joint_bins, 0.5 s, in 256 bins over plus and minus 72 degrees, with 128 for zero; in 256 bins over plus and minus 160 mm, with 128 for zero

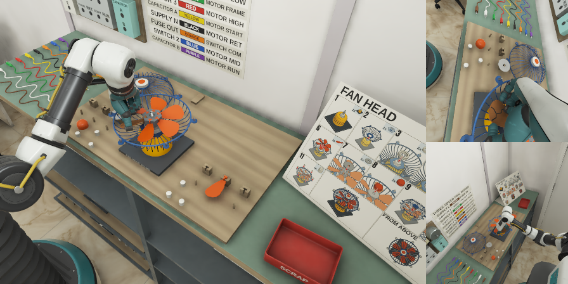R joints 20 27 104 42 -108 -43, 442 -345 125, -15 -29 -94, 56 76 -32, 28, tips 16 17 107, 16 76 108, 6 43 74, -10 40 66, -21 39 59. Torso joints 450. Base. Camera 18 -861 731, 60 35 -72, 52 -85 1

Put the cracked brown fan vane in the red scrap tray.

128 128 128 128 128 128 29 128 132 127 129 124 126 128 128 127 128 128 126 128 128 127 128 128 128 128
